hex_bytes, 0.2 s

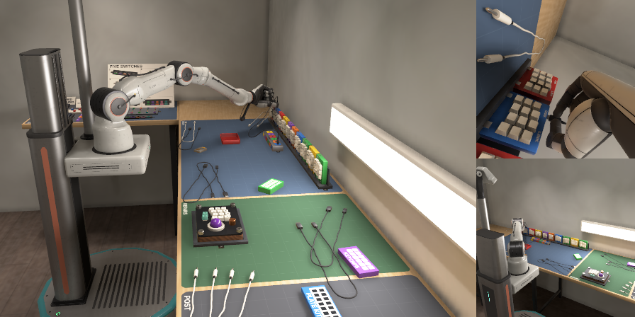R 226 535 2305, 95 26 16, -14 -9 99, 0, tips 23 55 155, 26 80 157, 9 64 89, -14 61 79, -31 60 72. Base. Camera 659, 0 35 94, 100 -1 0

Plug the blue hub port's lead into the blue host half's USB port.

79A8137E3800800800FFF800800800800800800800800800800800800800800800800800800
